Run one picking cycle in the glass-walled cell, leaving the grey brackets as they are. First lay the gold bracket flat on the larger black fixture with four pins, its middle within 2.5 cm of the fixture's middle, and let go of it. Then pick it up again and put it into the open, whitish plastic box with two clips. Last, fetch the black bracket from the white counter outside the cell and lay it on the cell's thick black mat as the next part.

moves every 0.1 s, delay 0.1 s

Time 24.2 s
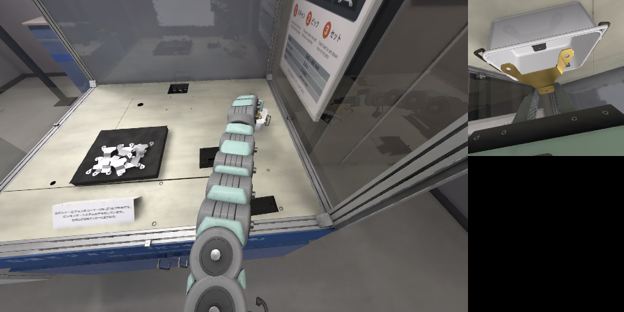C552 R531631437522554582404500526033e507590322

R500527500
R500525500
R500519500
R500515501
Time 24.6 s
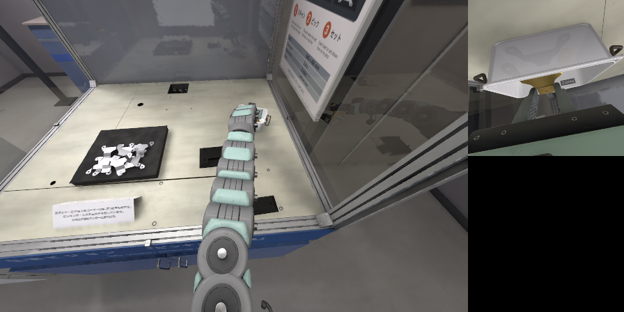C552 R531643437522554581404500526033e508598322

R501512501
R500510500500500500513
R499506499
R499503500
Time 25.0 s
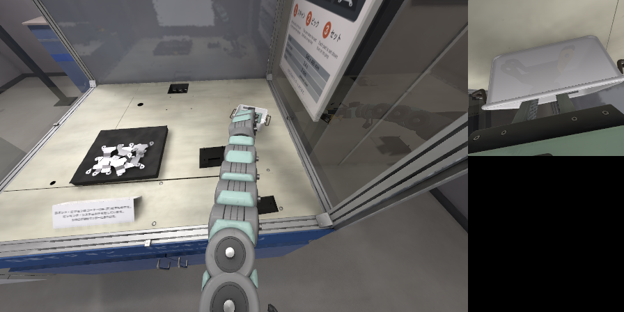C552 R531647437522553582404500527033e509601322

hold
hold
hold
R500499499
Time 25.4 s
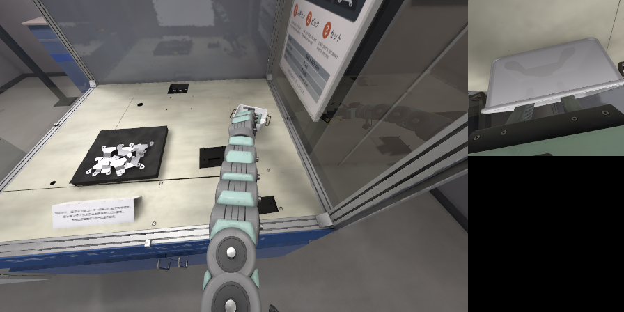C552 R531647437522553582404500526046e509600322

R499488497
R497477493500500500510
R494466489e483492489
R492460484499499499500e481481487
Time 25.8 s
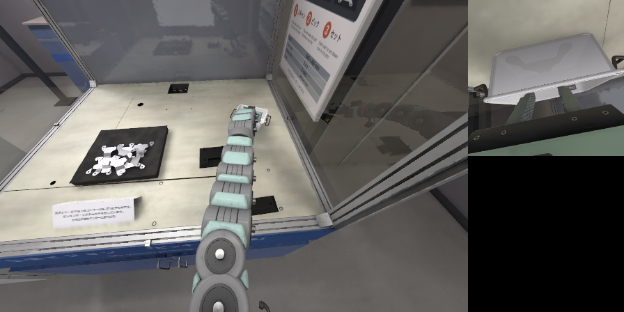C552 R531641435522554582403500526046e505599319

R487457481498498500500e483482487
R483461477495496500500
R479464473493494500500
R474467471492493501500
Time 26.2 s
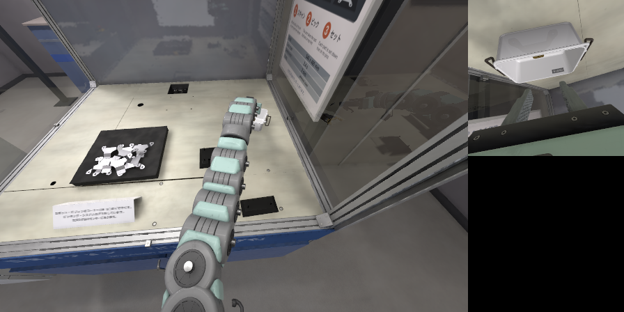C552 R525624426517557580402501521056e501594313

R471473470492492501500
R469478467491492501500
R469481465490492501500
R466484465490491501500
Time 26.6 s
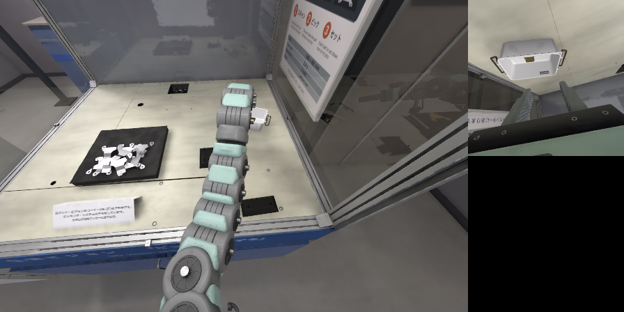C552 R512613412508566574400501510056e500590308

R465488464490491501500
R465491464490492501500e488483490
R468494467491492501500e487483489
R471495471492493501500
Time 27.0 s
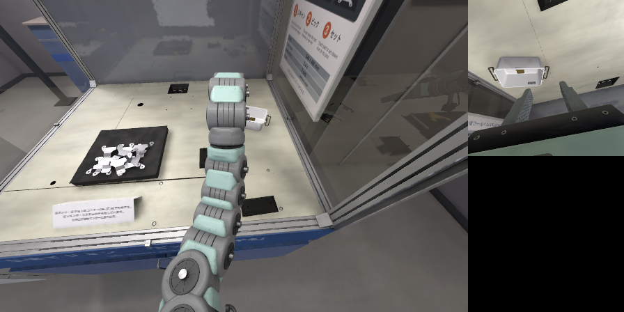C552 R497608396499575566400501497056e497585304

R483497481494496501500
hold
hold
hold
